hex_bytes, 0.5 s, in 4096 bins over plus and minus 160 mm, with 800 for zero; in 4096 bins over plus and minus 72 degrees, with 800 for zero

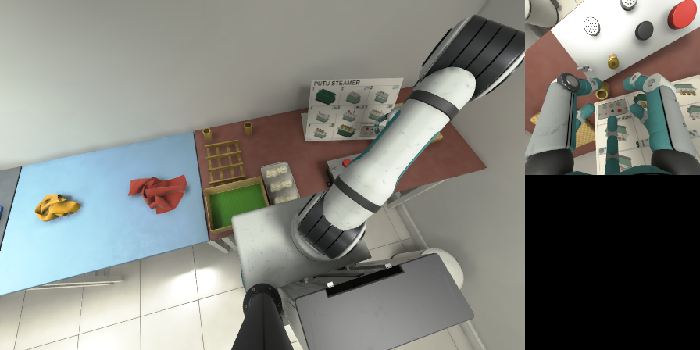R 528 731 536, 0 100 0, -34 0 94, 61, tips 0 -39 147, 37 -12 147, 23 32 147, -23 31 147, -37 -12 147. Base. Camera 937, 0 90 43, 100 0 0

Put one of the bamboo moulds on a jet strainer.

505997B2A80180078A9C0800800800800800800800800800800800800800800800800800800
